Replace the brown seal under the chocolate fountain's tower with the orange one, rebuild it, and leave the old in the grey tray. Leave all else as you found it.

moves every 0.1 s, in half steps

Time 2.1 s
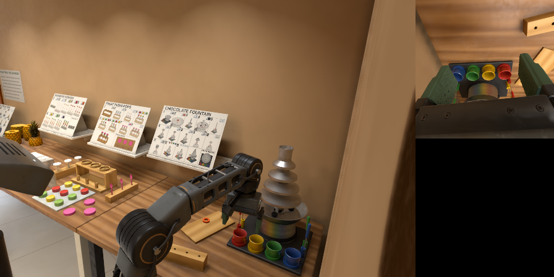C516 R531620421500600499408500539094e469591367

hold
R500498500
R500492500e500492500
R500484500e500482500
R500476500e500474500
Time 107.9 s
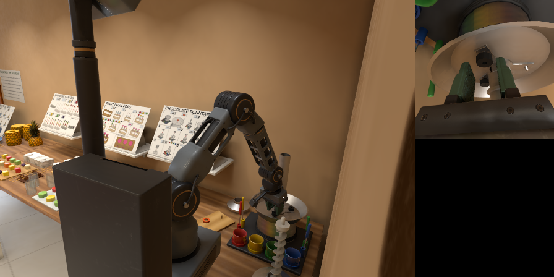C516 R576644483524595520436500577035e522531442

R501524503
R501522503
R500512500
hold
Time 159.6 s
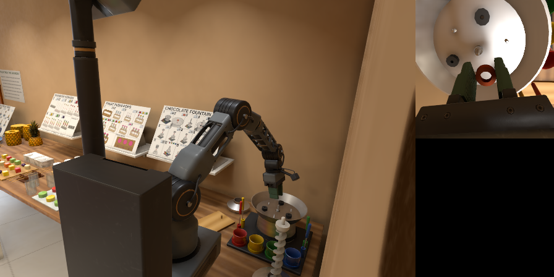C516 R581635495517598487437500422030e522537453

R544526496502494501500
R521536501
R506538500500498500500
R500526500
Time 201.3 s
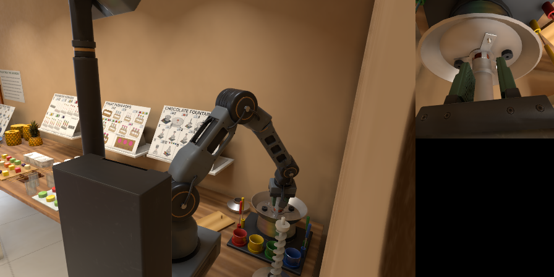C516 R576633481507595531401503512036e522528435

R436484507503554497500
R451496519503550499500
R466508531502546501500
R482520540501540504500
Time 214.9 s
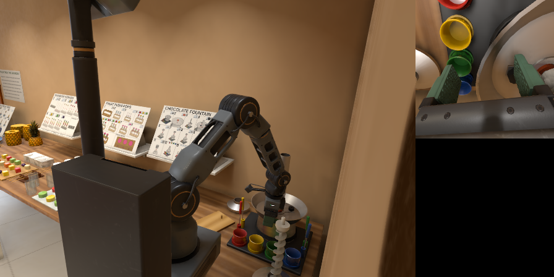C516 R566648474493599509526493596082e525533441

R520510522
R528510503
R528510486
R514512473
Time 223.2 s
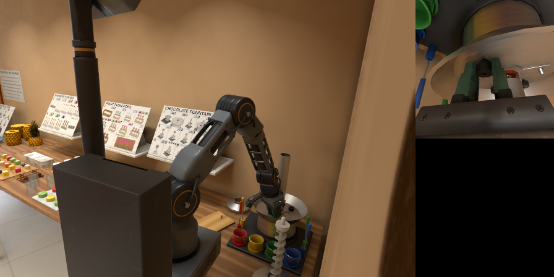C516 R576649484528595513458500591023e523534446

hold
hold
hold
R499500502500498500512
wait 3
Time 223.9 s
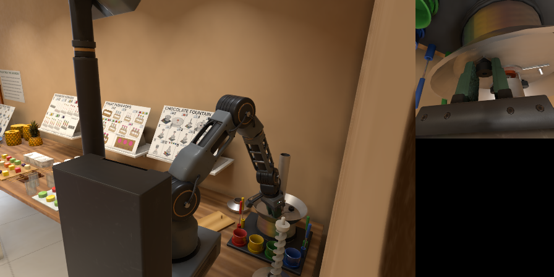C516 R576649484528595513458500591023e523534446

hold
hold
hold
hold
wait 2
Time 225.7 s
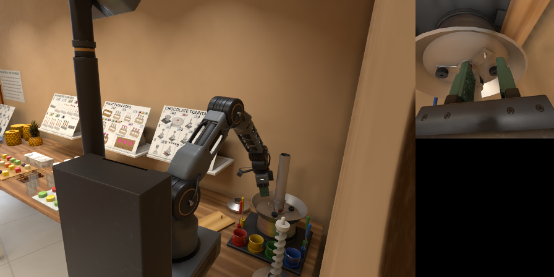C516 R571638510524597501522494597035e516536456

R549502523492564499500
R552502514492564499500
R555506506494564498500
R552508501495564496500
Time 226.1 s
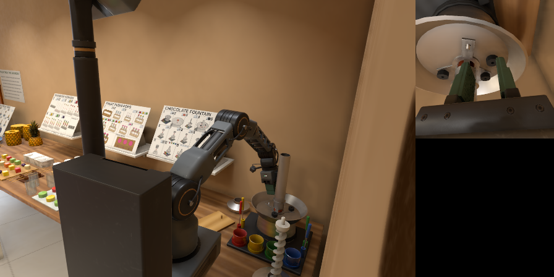C516 R582639512522596484565498576035e523549463

R545512492492564497500
R539516486492560499500
R529528485496544499500
R517532487498526499500
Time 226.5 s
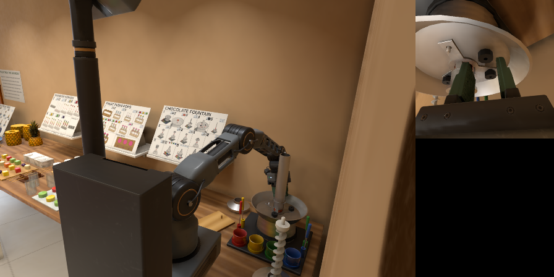C516 R590644510514595473589500546035e530562466

R507522492498512499500
R501508498
hold
hold
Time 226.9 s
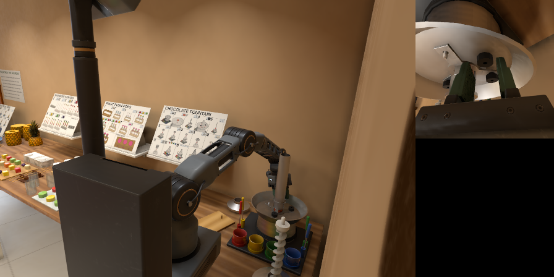C516 R590645509513595472590500543035e531565466

R501510498
R501520496
R501524496
R503522499
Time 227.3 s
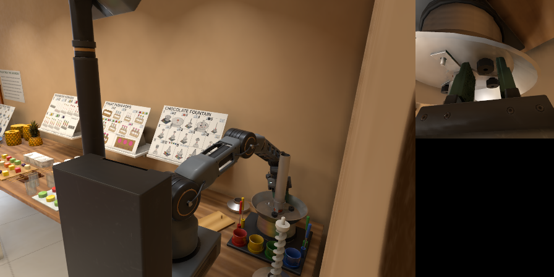C516 R590649509513595472590500544035e531566466

hold
R501504498
hold
R500500500500500500482
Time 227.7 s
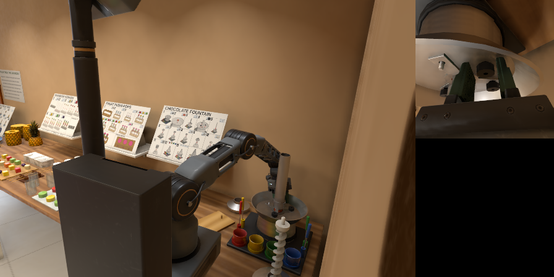C516 R590650508514595472590500544035e531567466

hold
hold
hold
hold
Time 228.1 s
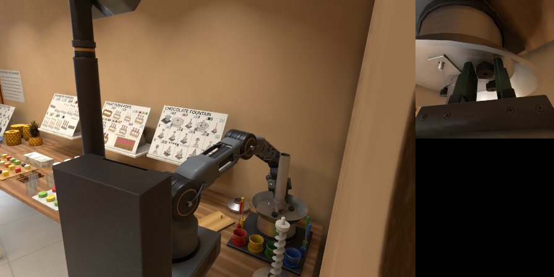C516 R590650509514595472590500544024e531567467

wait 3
R500500500500500500493
hold
hold
R496482501500494500500
R487466502500484500500
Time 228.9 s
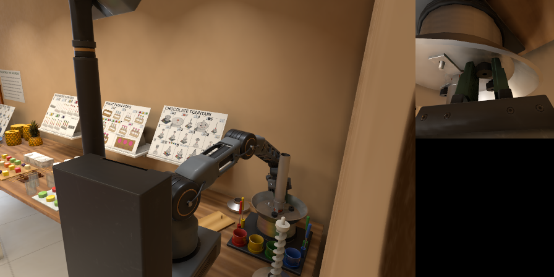C516 R590649509514595472589500545023e531566466

R473464505500466500500
R459476507500450500500
R452488505500440500500
R451496496500440500500
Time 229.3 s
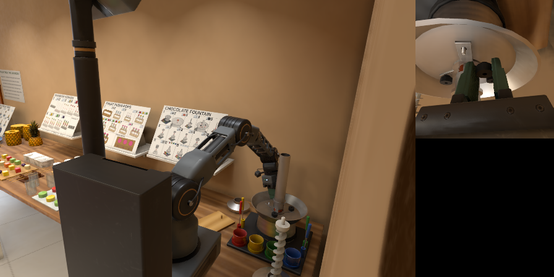C516 R582644510523595478569500572023e525553465

R460506493500452500500
R473512493500466500500
R484510497499482502500
hold
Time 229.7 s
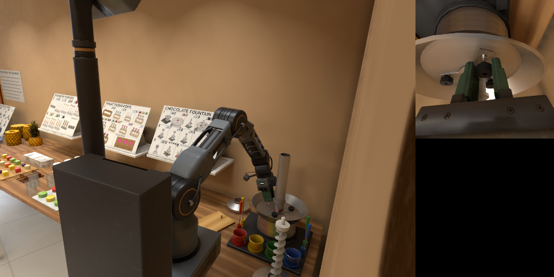C516 R576646508527595485548500588023e521547463

R500500500500500500500
hold
hold
R503502499
R504504499
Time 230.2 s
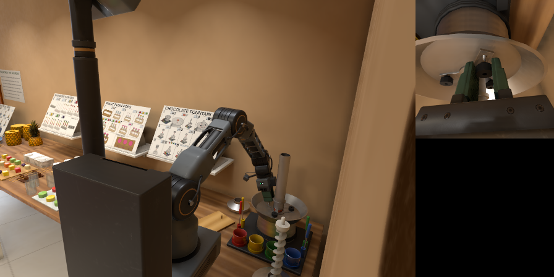C516 R576646508527595485548500588023e521547463

hold
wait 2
R498502499
R498506499
R498510499
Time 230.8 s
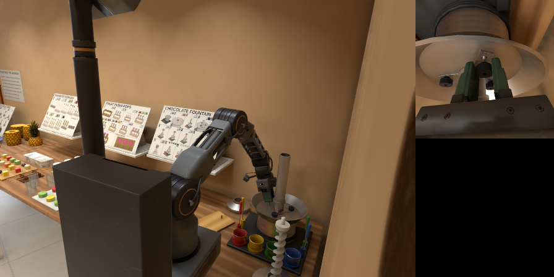C516 R576647508527595485548500588023e521547463

R500510500
R500510500
R500512500
R500508500
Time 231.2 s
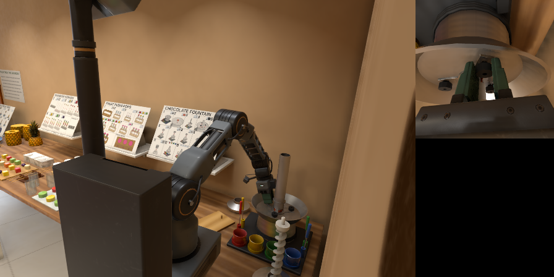C516 R576649508527595485548500588023e522549464

R500500500
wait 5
R500500500500500500512
hold
hold
hold
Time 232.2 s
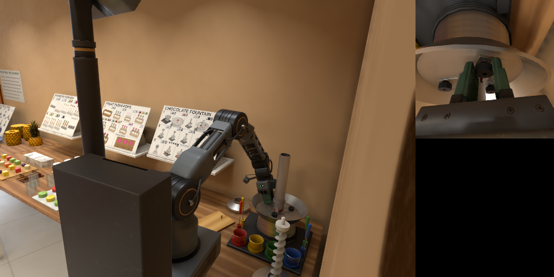C516 R576649508527595485548500588029e522549464

hold
hold
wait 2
R497478501500498500500
R494458506499492502540
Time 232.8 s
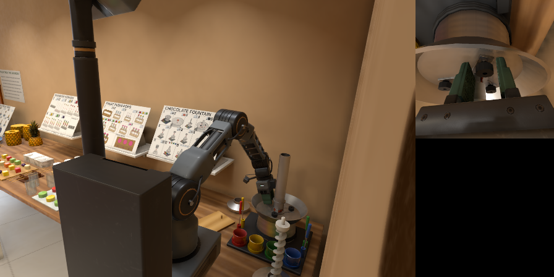C516 R576647508527595485547500588035e521548463

R496454524497474509540
R501466540492456516540
R515482541492448518540
R526496530492448516540
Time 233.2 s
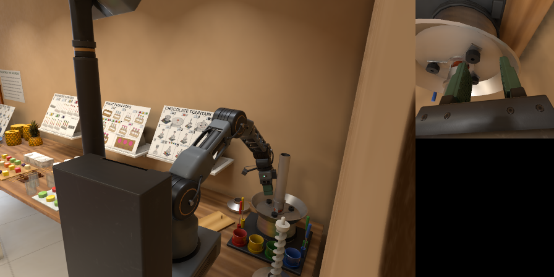C516 R576640515522597488521508597049e521548464

R527502520495450515534
R522504516499452515500
R509502518506460513500
R499504516509468511500
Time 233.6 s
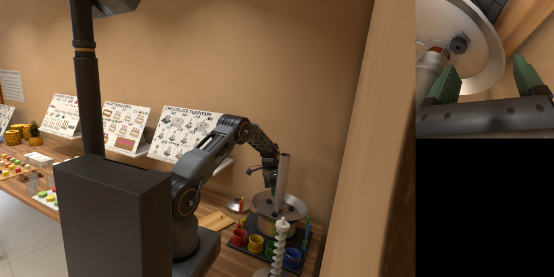C516 R581640519515599493486509599083e525553465

R497516509506480508500
R499530502503492503500
R501524498502498501500
hold
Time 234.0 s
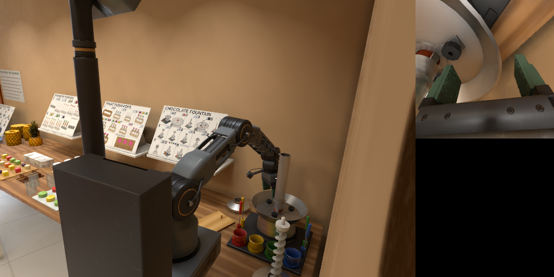C516 R580645520511599497477505597083e526555465

hold
hold
R482506504
R466512507
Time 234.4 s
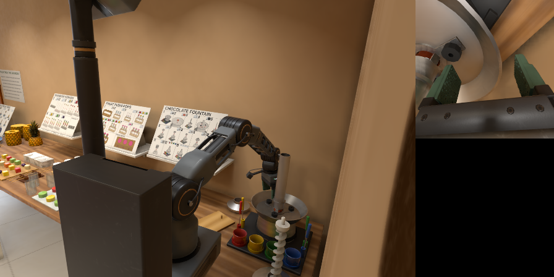C516 R580645520511599498477505597083e526555465

R473514505
R492512504
R510510508
R519510511
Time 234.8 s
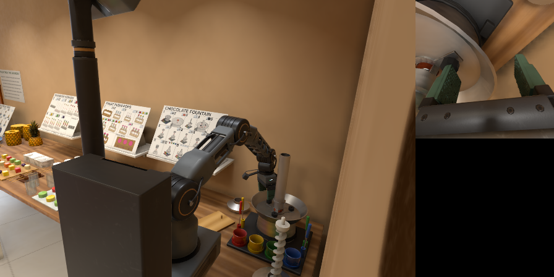C516 R576647522511599497477505597083e525555466

R525512500
R525510483
R510510472
R493512470
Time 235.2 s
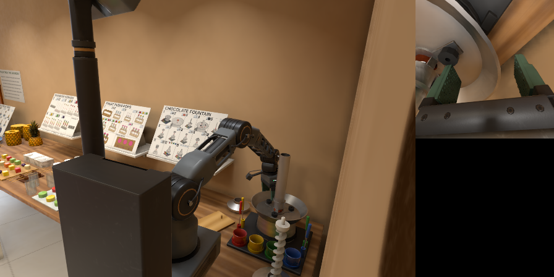C516 R580647520511599497477505597082e526556465

R477512481
R469512498
R476512515
R488512528
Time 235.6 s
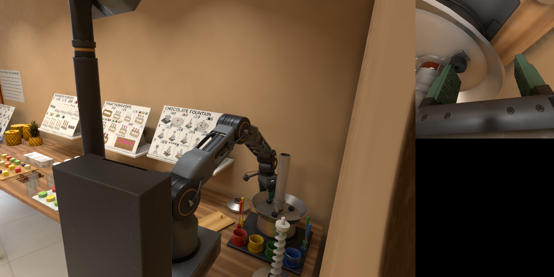C516 R576647519512599497476506597083e524553465

R507510528
R521510518
R528510499
R525510483
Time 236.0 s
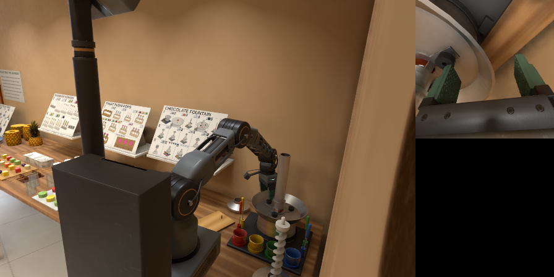C516 R578647522511599496477506597082e526557467

R510510472
R493512470
R477512481
R469512498
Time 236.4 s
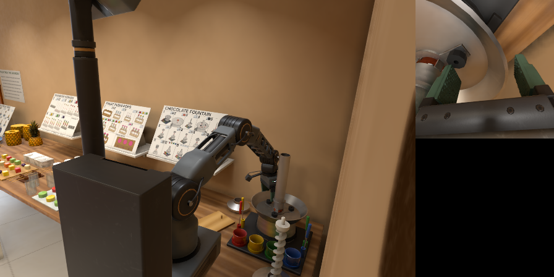C516 R578647518512599497477505597083e525554464

R476512515
R488512528
R505512527
R521510518
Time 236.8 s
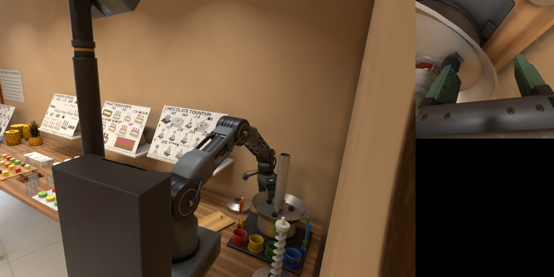C516 R576647521512599496477507597083e525556467

R527510501
R527510484
R512512472
R493512470
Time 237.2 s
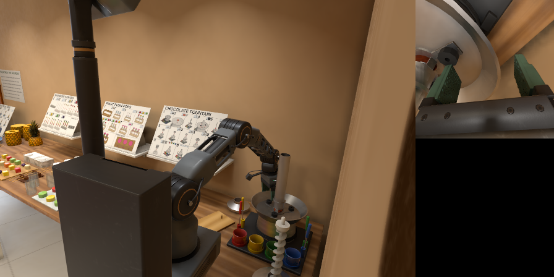C516 R580647520512599497477506597082e526556465

R475512481
R469512498
R476512515
R488512528
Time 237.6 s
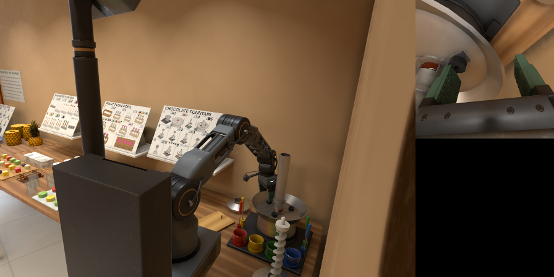C516 R576647519512599497476506597083e524553465

R505512527
R521512518
R528510499
R527510484
